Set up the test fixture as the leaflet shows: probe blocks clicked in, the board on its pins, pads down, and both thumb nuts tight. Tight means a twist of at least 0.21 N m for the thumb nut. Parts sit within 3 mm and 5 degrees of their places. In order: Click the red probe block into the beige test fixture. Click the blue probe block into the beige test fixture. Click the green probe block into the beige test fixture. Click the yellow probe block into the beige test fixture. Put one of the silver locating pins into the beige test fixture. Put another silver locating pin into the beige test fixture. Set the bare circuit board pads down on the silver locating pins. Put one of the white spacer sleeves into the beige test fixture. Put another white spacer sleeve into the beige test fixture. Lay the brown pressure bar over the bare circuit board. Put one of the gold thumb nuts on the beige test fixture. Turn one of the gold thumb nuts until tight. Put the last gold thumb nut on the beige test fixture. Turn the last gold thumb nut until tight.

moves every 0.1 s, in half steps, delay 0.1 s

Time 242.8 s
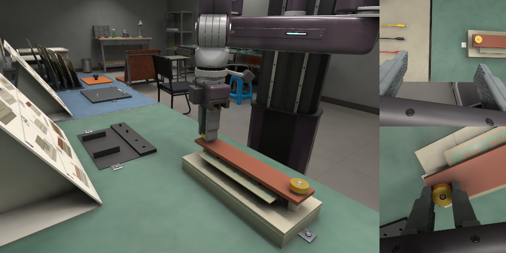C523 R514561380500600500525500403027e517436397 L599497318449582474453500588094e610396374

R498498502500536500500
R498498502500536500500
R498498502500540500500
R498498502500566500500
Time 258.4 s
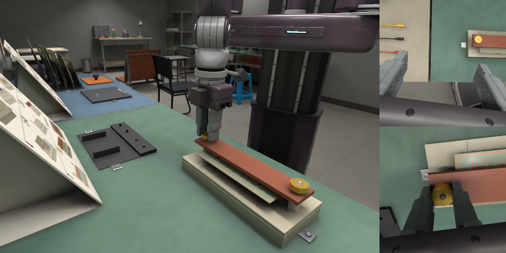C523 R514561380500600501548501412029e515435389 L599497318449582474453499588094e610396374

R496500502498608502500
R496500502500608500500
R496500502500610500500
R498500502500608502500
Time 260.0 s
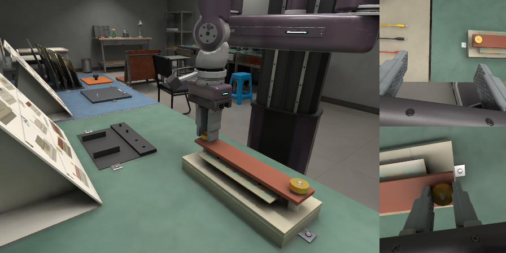C523 R513562380500600500442500581029e515435389 L599497318449582474453500588094e610396375

hold
R500500502500476500512
R500500502500450500500
R500498502500424500500
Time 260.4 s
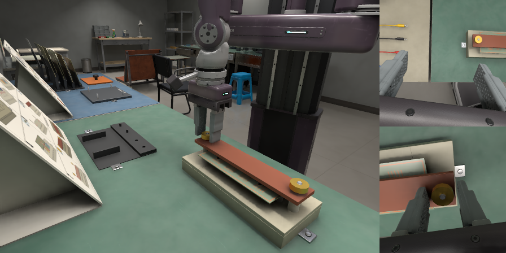C523 R514562380500600500429500570041e515435389 L599497318449582474453500588094e610396375

R498498502500402500500
R498498502500392500500
R498498502500392500500
R500500504500394500500
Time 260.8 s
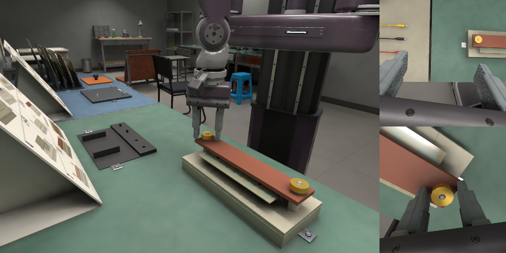C523 R513562380500600500400500501041e515435388 L599497318449582474453500588094e610396375

R500500504500394498500
R500498502500394498500
R498498502500394500500
R498500502500394500500
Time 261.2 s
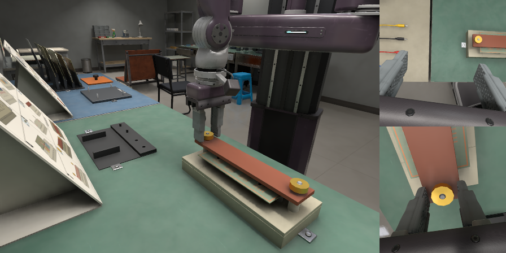C523 R513562380500600501430501429041e515435388 L599497318449582474453500588094e610396375

R500498502498394500500
R500498502498392500500
R500498502500402500500
R500500504500440500500
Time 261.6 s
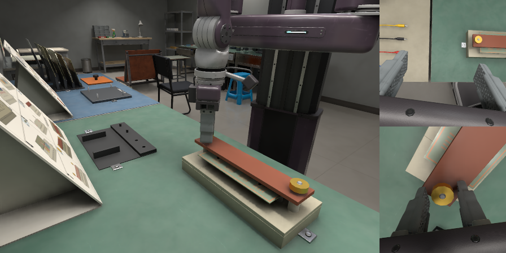C523 R514562380500600500501500400041e515435388 L599497318449582474453500588094e610396375

R498500504500478500500
hold
hold
R500498502500502500479
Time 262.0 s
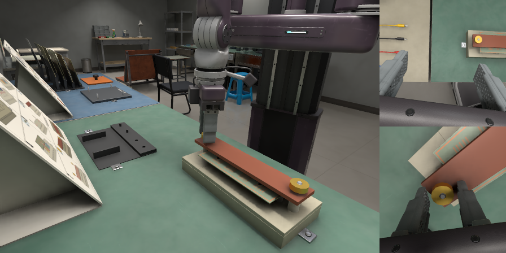C523 R513562380500600500511500401041e515435388 L599497318449582474453500588094e610396375

hold
R500500504500500500500
hold
R500500504500508500500
R500500502500544500500
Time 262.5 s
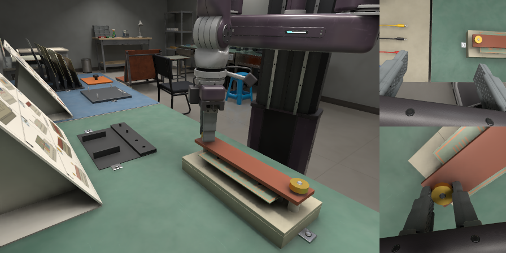C523 R513562380500600500510500400029e515435388 L599497318449582474453500588094e610396375

R500500502500582500500
R500500502500602500500
R500500502500606500500
R500500502500604500500
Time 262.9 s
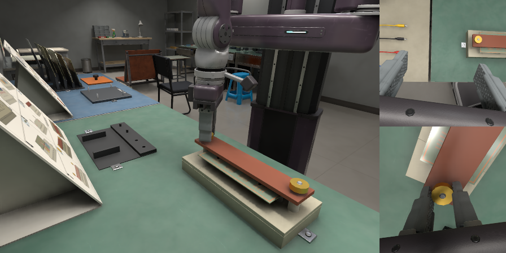C523 R513562380500600500443500418029e515435388 L599497318449582474453500588094e610396375

R500500502500598500500
R500500502500574500500
R500500502500546500500
R500500502500534500500
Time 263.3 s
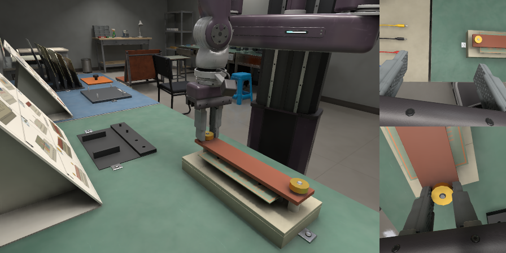C523 R514562380500600500408500462029e515435388 L599497318449582474453500588094e610396375

R500500500500532500500
R500500500500532500500
R500500500500532500500
R498500500498534500500
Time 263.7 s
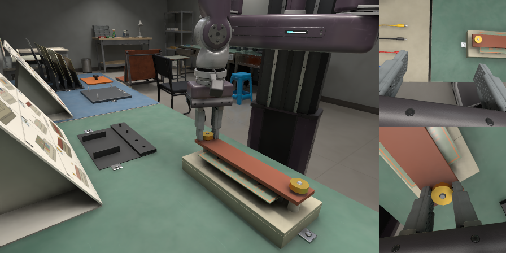C523 R514562380500600500401500485029e515435388 L599497318449582474453500588094e610396375

R498500500498532500500
R500498502500490500500
hold
hold
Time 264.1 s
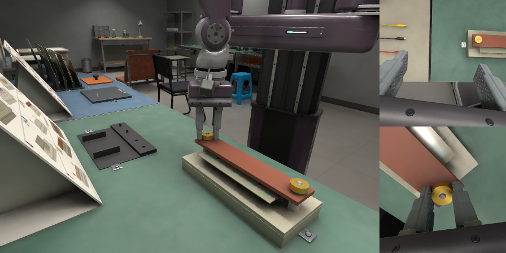C523 R514562380500600500401500489029e516435389 L599497318449582474453500588094e610396375

hold
hold
R500500502500504500500
R500500502500510500500
R500500502500516500500
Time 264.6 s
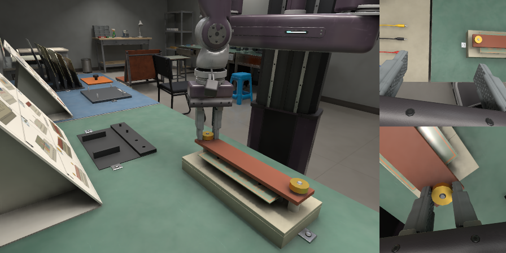C523 R514562380500600500401500490028e516435388 L599497318449582474453500588094e610396375

R500500502500516500500
R500500502500512500500
hold
hold
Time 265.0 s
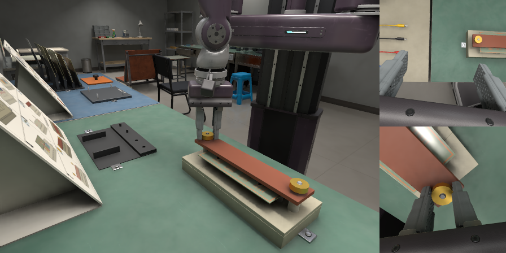C523 R514562380500600501400500496028e516435388 L599497318449582474453500588094e610396375

R500500502500504500514
hold
hold
R498498502
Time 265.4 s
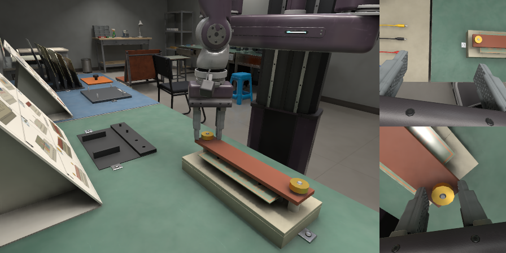C523 R514562380500600501400500498042e516435388 L599497318449582474453500588094e610396375

R498488502
R498474504
R501456514
R504442532
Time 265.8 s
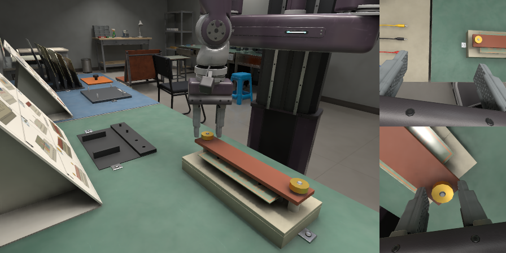C523 R514557381500600501400500498042e516430389 L599497318449582474453499588094e610396375

R508434548
R511434559
R509440560
R508450552
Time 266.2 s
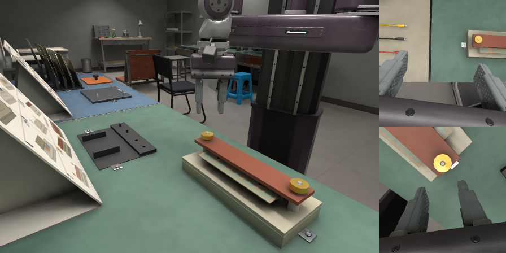C523 R515544390500600500400500498042e518416400 L599497318449582474453499588094e610396374

R505464540
R502476528
R501486516
R501496508
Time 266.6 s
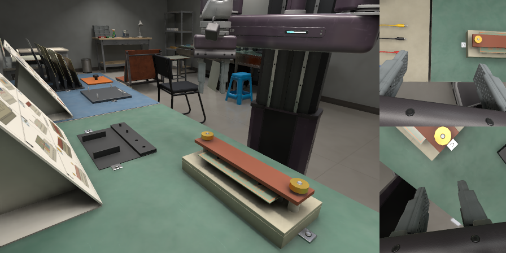C523 R517537397500600500400500498042e519410406 L599497318449582474453500588094e610396375

R500500504
hold
hold
hold
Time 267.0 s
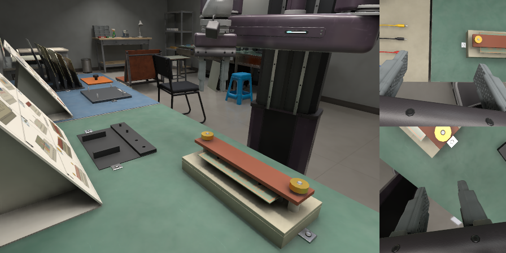C523 R517537397500600501400500498042e519410406 L599497318449582474453500588094e610396375

hold
hold
hold
hold
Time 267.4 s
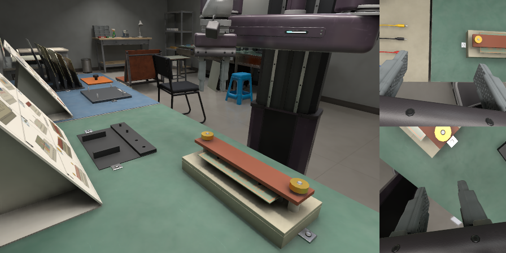C523 R517537397500600501400500498042e519410405 L599497318449582474453500588094e610396375

hold
hold
hold
hold
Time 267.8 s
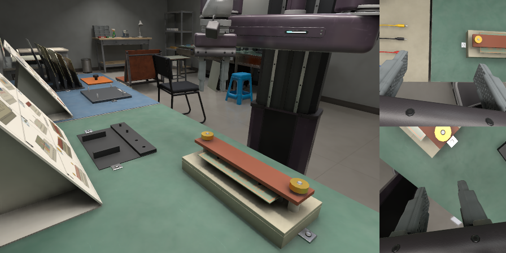C523 R517537397500600501400500498042e519410405 L599497318449582474453500588094e610396375

done
